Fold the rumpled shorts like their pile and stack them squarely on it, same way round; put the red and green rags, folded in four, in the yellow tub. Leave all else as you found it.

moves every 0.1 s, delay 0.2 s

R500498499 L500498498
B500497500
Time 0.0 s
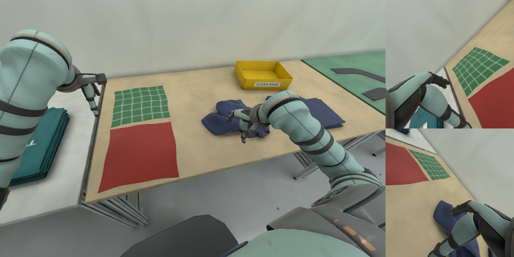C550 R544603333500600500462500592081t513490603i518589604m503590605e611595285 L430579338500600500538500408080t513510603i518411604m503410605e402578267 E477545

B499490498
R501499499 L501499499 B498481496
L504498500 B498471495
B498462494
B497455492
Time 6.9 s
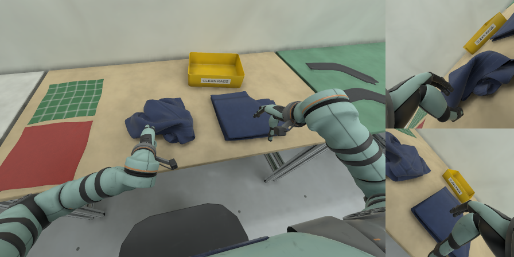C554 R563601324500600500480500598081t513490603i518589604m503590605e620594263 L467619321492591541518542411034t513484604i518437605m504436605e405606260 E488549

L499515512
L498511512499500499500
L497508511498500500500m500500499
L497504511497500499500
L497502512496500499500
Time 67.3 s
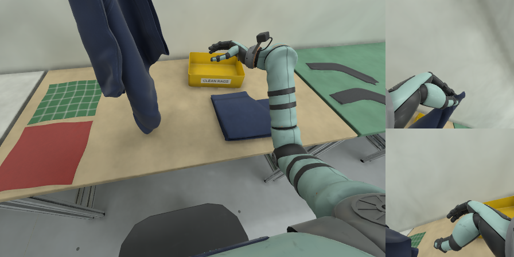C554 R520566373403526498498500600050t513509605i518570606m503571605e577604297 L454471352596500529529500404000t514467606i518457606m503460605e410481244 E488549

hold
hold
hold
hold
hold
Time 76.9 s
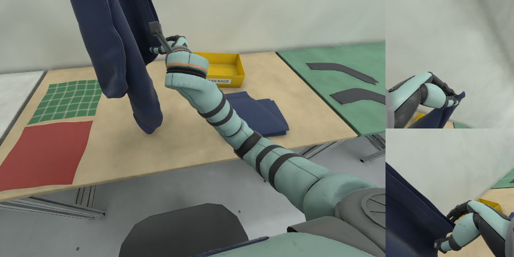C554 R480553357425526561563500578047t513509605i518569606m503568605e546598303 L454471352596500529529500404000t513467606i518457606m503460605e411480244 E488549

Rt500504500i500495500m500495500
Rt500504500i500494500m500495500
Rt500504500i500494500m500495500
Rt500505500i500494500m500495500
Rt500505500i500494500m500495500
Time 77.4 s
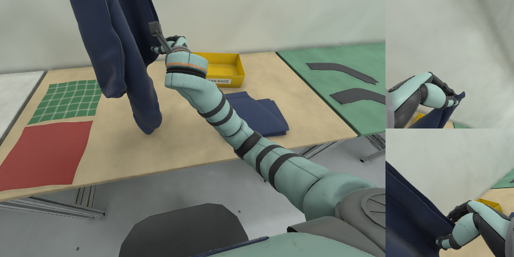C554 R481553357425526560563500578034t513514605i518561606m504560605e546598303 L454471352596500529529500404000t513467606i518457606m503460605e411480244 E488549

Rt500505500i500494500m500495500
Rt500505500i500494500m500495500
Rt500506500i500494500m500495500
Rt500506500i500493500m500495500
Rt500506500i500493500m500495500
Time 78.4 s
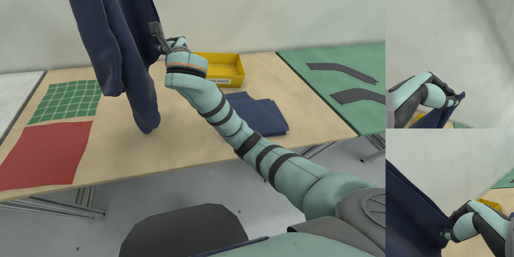C554 R481553357425526560563500578002t513529605i518543606m504545606e546598303 L454471352596500529529500404000t513467606i518457606m503460605e411480244 E488549

Rt501510497i499494498m500497499
Rt502523491i498485493m501493496
Rt504534483i496477488m501489493
Rt505537480i496475486m501488493 Li497524487
hold
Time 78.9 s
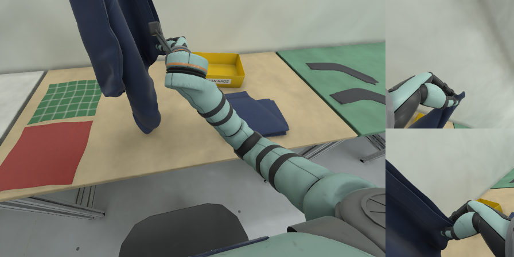C554 R481553357425526560563500578000t512531605i517542605m504542606e546598303 L454471352596500529529500404000t513467606i518457606m503460605e411480244 E488549

Rm501488493
hold
hold
R501497498
R502497498
hold
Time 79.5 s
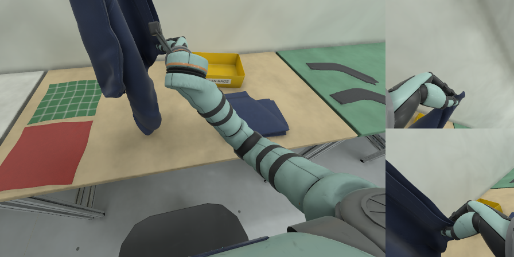C554 R481552357425526560563500578000t513531606i518541605m503540605e545598303 L454471352596500529529500404000t514467606i518457606m503460605e411480244 E488549

hold
R501498498
hold
hold
hold
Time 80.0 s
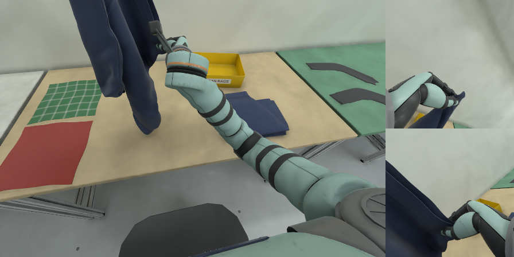C554 R481552357425526560563500578000t513531605i518541605m503540605e545598303 L454471352596500529529500404000t514467606i518457606m503460605e411480244 E488549

hold
hold
hold
R504496499501500498500 L500498497
R506493499502499496500 L497498496
R509490499502498495500 L495499495
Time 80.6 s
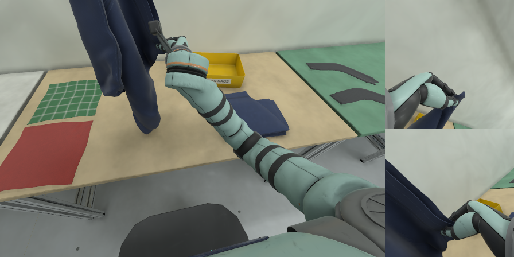C554 R481552357425526561563499578000t513531605i519541605m503540605e546598303 L454471352596500529529500404000t514467606i518457606m503460605e411480244 E488549

R511488499503498493500 L493500495
R513486499504498491500 L491501494500499499500
R514485499504498491500e512489510 L490502493
R514484498504498491500e513488510 L490502492
R514484498504498490500e511489509 L490502493500500499500
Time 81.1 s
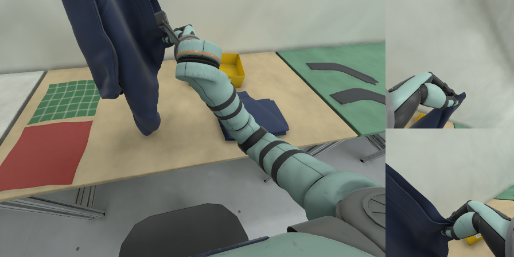C554 R487546357427534560558486580000t513531605i519542605m503540605e550594307 L449472349595499530530500405000t514467606i518457606m503460605e407481241 E488549

R513485498504498490500e510489509 L491503493500499499500
R512485498504498490500e511489508 L491504493
R512484497505498491500e511488508 L491504493
R511485497504498491500e511488507 L491504492
R511485497504498490500 L492505492500499499500
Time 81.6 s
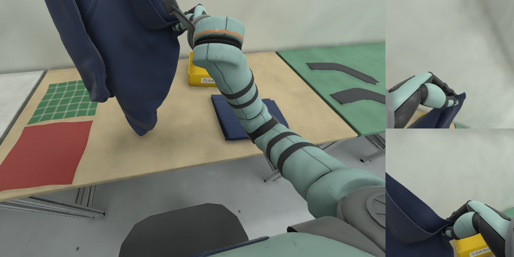C554 R494538356432542560551468580000t513531605i519542605m503540605e556588312 L443475346595498531531500405000t514467606i518457606m503460605e402484237 E488549

R510484497504498490500 L492505493e486509497
R508485497504498491500 L492506493e486511498
R507485496504498491500 L492506493501500500500e489510497
R507486496504498490500 L492506493501499499500e490509496
R506485496505497490500 L493505492e490509496
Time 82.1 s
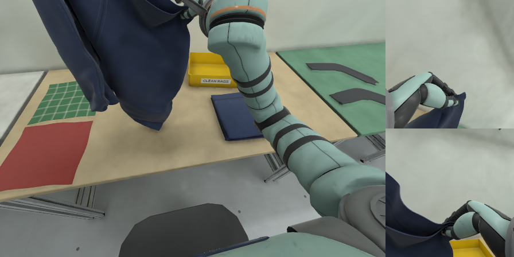C554 R498531355438550561540454579000t513531605i519542605m503540605e560581315 L438479343595496532532500405000t514467606i518457606m503460605e394489234 E488549

R505485495504497490500 L494505492e490509496
R505485495504498491500 L494507493500500500500
R504485495504498491500 L493508492500499499500
R504485495504498490500 L493508492
R504485494504498490500 L494509492
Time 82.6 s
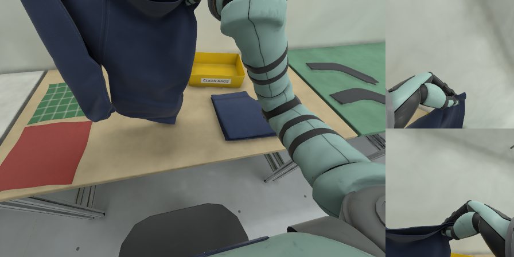C554 R501524354446556562527441576000t513532605i519542605m503540605e563572318 L433484340594494533534500406000t514467606i518457606m503460605e388495231 E488549

R504486494504498491500 L494510493500500500500
R504486494504497491500 L494511493
R504486494504497490500 L495511492500499499500e488516496
R504485494505498490500 L495512492
R503485494505498491500 L494513492
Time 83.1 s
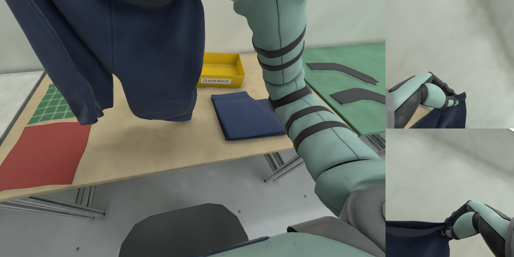C554 R503517351454561565511432572000t513532605i519542605m503540605e565564320 L429490336594493535535500406000t514467606i518457606m503460605e383501227 E488549

R503485494504498491500 L495513492501499500500
R504486493504498490500 L495513492
R503487493504498490500 L495514492500500500500
R503486493504497491500e506484500 L496515492500500499500
R503487494504498492500 L497514492e492516496
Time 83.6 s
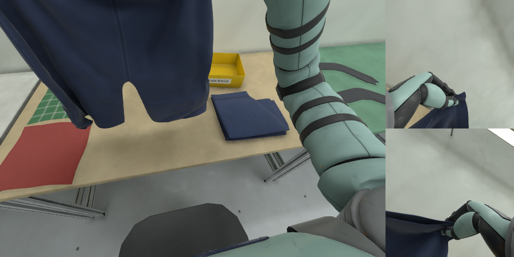C554 R504510349464564568494425566000t513532605i519542605m503540605e566556321 L425499333593492536536500407000t514466606i518457606m503460605e378509224 E488549

R503489494503498492500 L497511493
R502491495502498494500 L498509495500499500500
R501493496502499496500 L499506496
R502496497
hold
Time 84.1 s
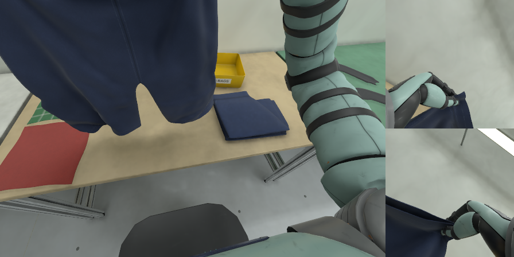C554 R504505347470564570482424562000t513532605i519542605m503540605e568549321 L423505330592491537537500407000t514466606i518457606m503460605e375516221 E488549

R502498499
hold
hold
hold
hold
